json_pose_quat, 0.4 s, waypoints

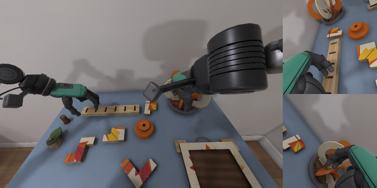R 454 -51 163, 14 -19 -97, 94 34 6, 58, tips 15 11 124, 24 83 126, 6 84 125, -10 40 66, -21 39 59. L 409 302 98, -1 -6 -100, -64 77 -4, 52, tips 15 -13 125, 24 -80 125, 6 -80 125, -10 -41 66, -22 -39 59. Base. Head 12 28. Camera 199 19 411, 72 18 -67, 20 -98 -5
{"right": {"position": [0.454, -0.051, 0.163], "rotation": [0.113, 0.572, 0.811, -0.040], "gripper": 0.058, "thumb": [0.015, 0.011, 0.124], "index": [0.024, 0.083, 0.126], "middle": [0.006, 0.084, 0.125], "ring": [-0.010, 0.040, 0.066], "little": [-0.021, 0.039, 0.059]}, "left": {"position": [0.409, 0.302, 0.098], "rotation": [0.015, 0.341, -0.940, 0.027], "gripper": 0.052, "thumb": [0.015, -0.013, 0.125], "index": [0.024, -0.080, 0.125], "middle": [0.006, -0.080, 0.125], "ring": [-0.010, -0.041, 0.066], "little": [-0.022, -0.039, 0.059]}, "base": [0.000, 0.000, 0.000], "head": [0.209, 0.490]}

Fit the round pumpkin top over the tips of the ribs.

{"right": {"position": [0.420, 0.060, 0.085], "rotation": [0.084, 0.638, 0.763, -0.068], "thumb": [0.015, 0.010, 0.124], "index": [0.024, 0.084, 0.126]}, "left": {"position": [0.330, 0.408, 0.062], "rotation": [0.003, 0.106, -0.994, 0.013], "gripper": 0.053, "middle": [0.006, -0.081, 0.125], "ring": [-0.010, -0.041, 0.065], "little": [-0.021, -0.039, 0.060]}}
